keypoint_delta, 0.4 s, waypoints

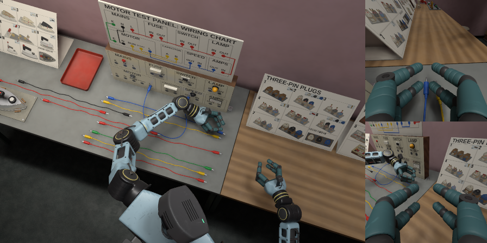R 371 1472 426, -28 29 91, 96 0 29, 22, tips 18 -19 131, 19 19 131, -19 20 131, -19 -19 131. L 211 1613 656, 84 41 -35, -38 -1 -93, 13, tips 19 16 130, 19 -13 129, -19 -12 129, -19 12 129. Base. Camera 1682, 2 92 39, 100 -2 0

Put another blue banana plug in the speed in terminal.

R500500500495499498503499501m500500500r500500500 L502515501494502488503501507t500504501i500494502m500493502r500507502 B500500500
